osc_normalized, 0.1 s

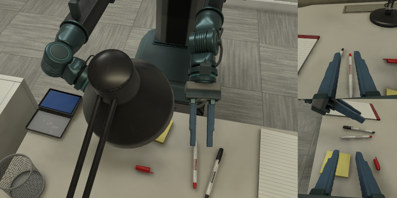R 844 5 91, 14 87 -48, 99 -14 4, 33. L 895 160 94, 88 12 -46, 14 -99 0, 26. Camera 1227 105 659, -60 -12 -79, -20 98 0

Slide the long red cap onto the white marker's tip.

[0.033, 0.003, 0.001, 0.000, 0.001, -0.007, 0.17, 0.000, 0.000, 0.000, 0.000, 0.000, 0.000, 0.34]
